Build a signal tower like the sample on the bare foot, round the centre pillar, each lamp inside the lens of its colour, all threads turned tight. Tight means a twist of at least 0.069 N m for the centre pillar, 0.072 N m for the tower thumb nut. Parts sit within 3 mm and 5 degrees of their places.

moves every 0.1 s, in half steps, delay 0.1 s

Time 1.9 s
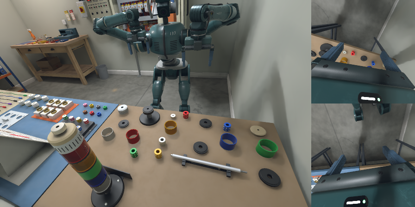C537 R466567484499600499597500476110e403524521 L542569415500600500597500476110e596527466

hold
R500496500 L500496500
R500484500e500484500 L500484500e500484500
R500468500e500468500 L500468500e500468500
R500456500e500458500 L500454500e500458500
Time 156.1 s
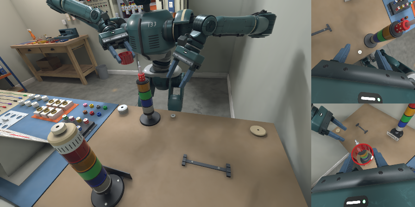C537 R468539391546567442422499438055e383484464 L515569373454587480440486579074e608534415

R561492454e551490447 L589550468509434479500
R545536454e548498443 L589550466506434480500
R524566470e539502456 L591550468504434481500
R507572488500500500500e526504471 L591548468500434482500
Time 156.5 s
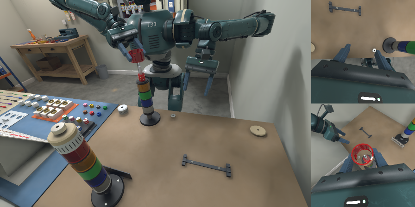C537 R478544382547567442423500437055e393483453 L534580366480593469409494541074e610534421

R500560500e512508481 L591548468496432482500
R499538502e503508487 L591548470492434483500
Re501504494 L593548469488434484500
R500504500 L595546469484434485500
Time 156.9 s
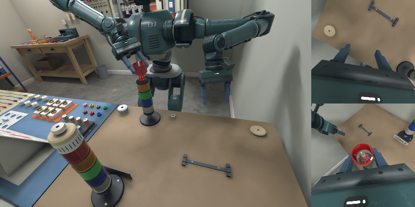C537 R478553382547567443423500436055e395484450 L554590359509592461400506492074e611534423

R500500500 L597546468480436486500
L597546466474438486500
L597548466470440485500
L597546468468442485500
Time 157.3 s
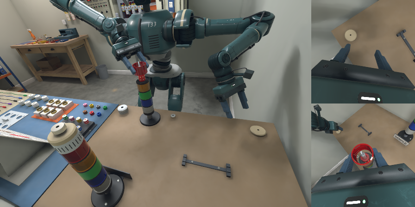C537 R478553382547567442423500436055e395484450 L572599353534583456413510452074e611534422

L588542471468450487500
L574534476469460491500
L552524484478472493500
L533514490486484495500
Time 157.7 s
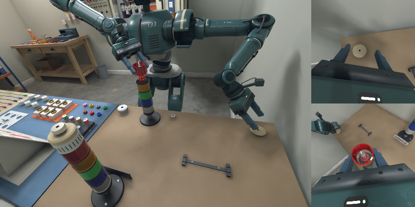C537 R478553382547567442423500436055e395484450 L591608347557569455437502423074e609537418

L513506495493492498500
hold
L500500500
hold
R500502500
R500510500
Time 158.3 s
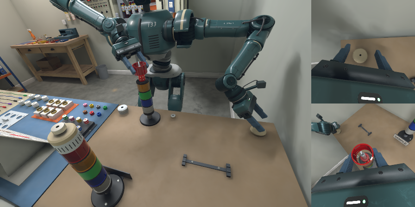C537 R478553382547567442423500436055e395484450 L593609346559567455439500420074e609537417

R500522498
R500534498
R500540498
R500534500
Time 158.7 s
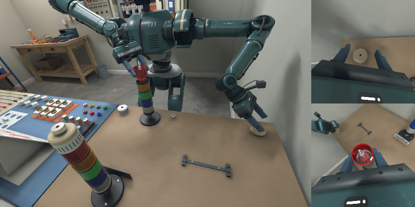C537 R478558382547567443423500436055e394489446 L593609346559567455439500421074e609537417

R500522502500500500519e495516489
Re499504496
hold
hold
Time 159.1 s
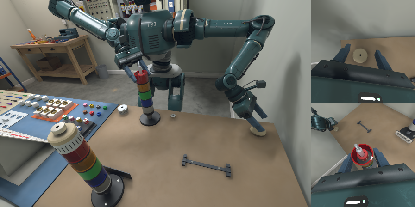C537 R478562382547567442423500436070e393491444 L593608346559567455439500421074e609537417

hold
R495494505
R489484513
R477470526e485470541
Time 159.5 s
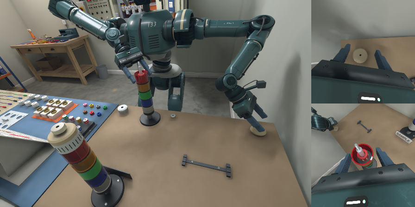C537 R477561383547567443423500436074e392490446 L593609346559567455439500421074e609537417

R466464537e479464557
R454490540e461490553
R445528538e445526536
R441562529500502500500e434560516
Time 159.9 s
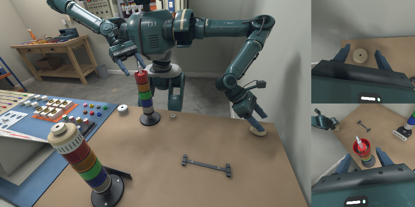C537 R469558391547567442423500436074e384489456 L593609346559567455439500421074e609537417

R445580521e435584501
R447590519500502500500e439590502
R447590519e440598514
R446590517500502500500e439616527
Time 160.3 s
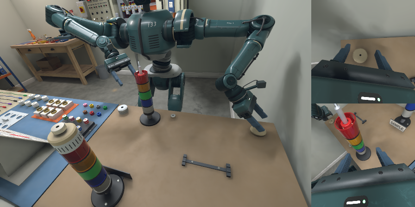C537 R457575395547567442422500437074e370508458 L593608346559567455439500421074e609537417

R448590516e444628540
R446588517500502500500e453620554
R447586519500502500500e467606559
R453578518500502500500e479580557
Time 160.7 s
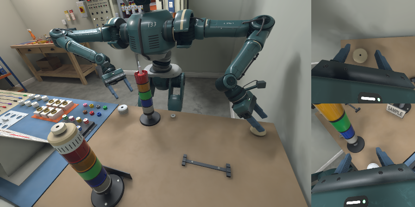C537 R446594399546567441421500438074e360533469 L593608346559567455439500421074e609537417

R460568514500502500500e487562548
R473546508e493540532
R483530506e498524519
hold
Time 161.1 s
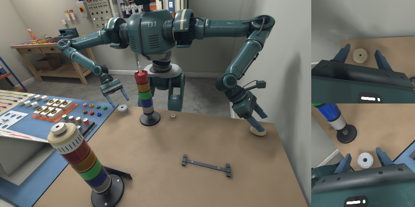C537 R439606402546567441421500439074e358541476 L593609346559567455439500421074e609537417

R498504500
hold
hold
R500504502
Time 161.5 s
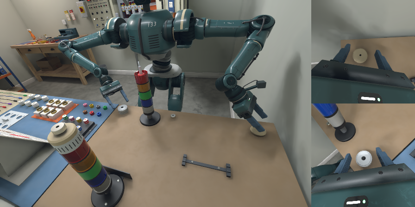C537 R438608402546567441421500439074e358543477 L593609346559567455439500421074e609537417

R502512501
R503524503
R503534503e506540507
R502538501e507548511
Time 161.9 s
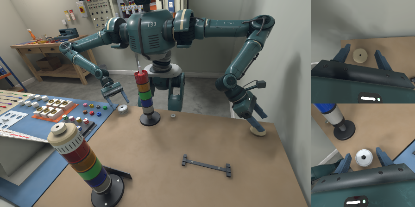C537 R439612403546567441421500439074e359547477 L593609346559567455439500421074e609537417

R500538500500502500490e507544511
R500530500e506534509
R498520500e504520507
Re501508504
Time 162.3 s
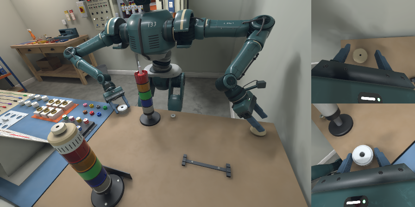C537 R439619403545567441421500439064e360554479 L593609346559567455439500421074e609537417

R500502500
hold
R500500500500500500488
hold
hold
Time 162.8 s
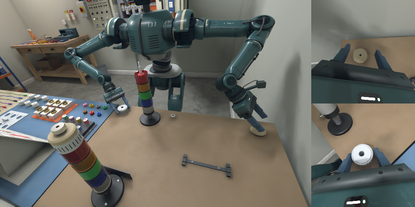C537 R439619403545567441421500439064e360555479 L593609346559567455439500421074e609537417

hold
R500498500
R500490500
R500476500500500500497
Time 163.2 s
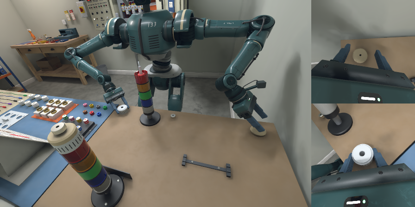C537 R439618403545567441421500439055e360555479 L593609346559567455439500421074e609537417

R502456500
R504438499
R512422497500498500500
R521412495e498456482
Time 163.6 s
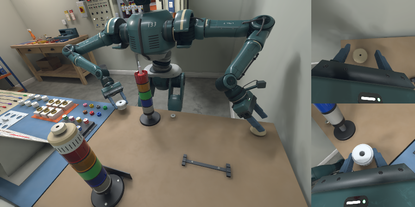C537 R440606403545567441421500439055e358548479 L593608346559567455439500421074e609537417

R532406494e498452474
R537404493500498500500e506454464
R539404491e505452462
R539406491500498500500e509450459
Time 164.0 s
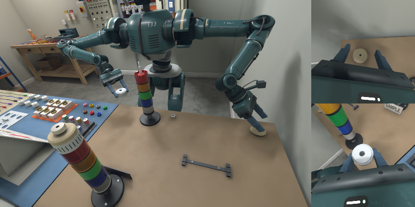C537 R447586401546567441421500438055e359538472 L593609346559567455439500421074e609537417

R539406491e513446460 L500500500
R539404491500498500500e515440461
R539404491
R538402489
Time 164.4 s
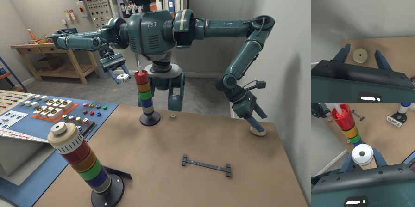C537 R455565399546567442422500438055e363526464 L593608346559567455439500421074e609537417

R537406491500498500500
R537408491e526442473
R533418492500498498500e526446479
R527430493
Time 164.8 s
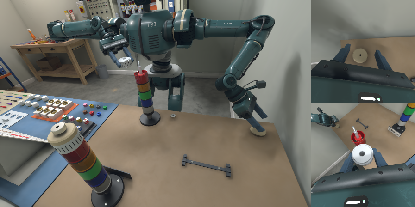C537 R463546397547567443423500437055e368514458 L593609346559567455439500421074e609537417

R518452496
R512472497
R505486497
hold
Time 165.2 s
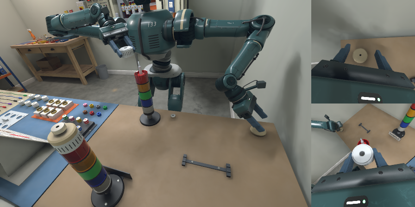C537 R466539396547567443423500437055e371510456 L593609346559567455439500421074e609537417

R500500500
hold
R502500500
R506500492 L500506500
R512500483 L500512500
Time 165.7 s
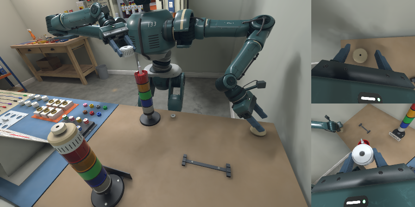C537 R467539396547567442423500437055e371510455 L593609346559567455439500421074e609537417

R524502470 L500524500
R536504461 L500534500
R542502453 L502540500
R540502453 L502538500500500500490
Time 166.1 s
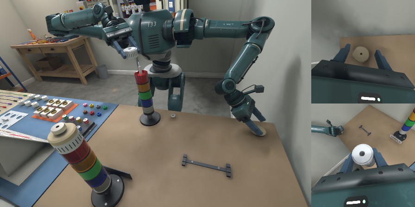C537 R472539389547567443423500437055e376509449 L593614346559567455439500420074e608538415

R530510464 L500528502
R521520476e520502479 L498516500500500500485
R510528489 L500508500
R503530497
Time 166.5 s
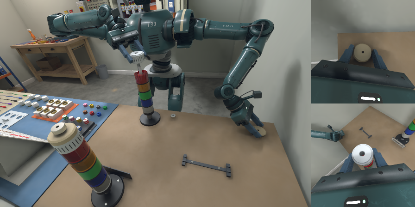C537 R478543382547567442423500437055e383510441 L593619346559567455440500420055e606541413

R500534500
R500534500 L500502500500500502496
R500536500
R500536500
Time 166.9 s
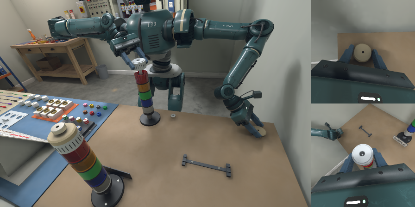C537 R478551382547567442423500437055e382514440 L593619346559567455440500420055e606540413

R500528500 L500492500
R500520500500500500520 L500476500500502500500
L496450499500504500500
L488432501500508500500
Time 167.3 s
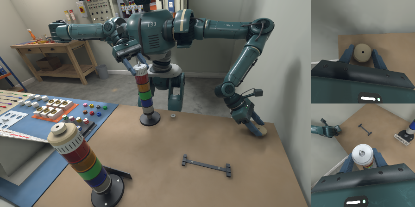C537 R478555382547567442423500437059e382516439 L593616346559567455439500421055e607540414

L467428502500522500500
L447436502500536500500
L437444503500544500500
L433450504500548500500e517490535
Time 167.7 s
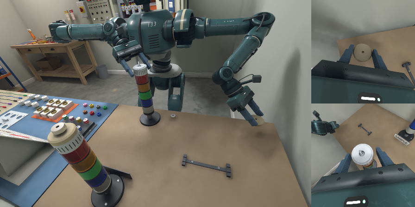C537 R478555382547567442423500437075e382516439 L583600347546567442422500438055e611534422

R495494505e498490507 L432452506500548500500e513492538
R491486513 L430452507500548500500
R481472523 L430452507500548500500
R471468532 L430454507500548500500
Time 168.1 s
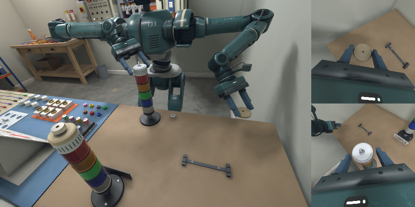C537 R476552385547567442423500437075e380514442 L568590348523567430405500469055e614532429

R459488535 L430452507500548500500
R452518532 L430452509500548502500
R453554518 L431454512500548502500
R458580506e466546529 L430454515498548500500
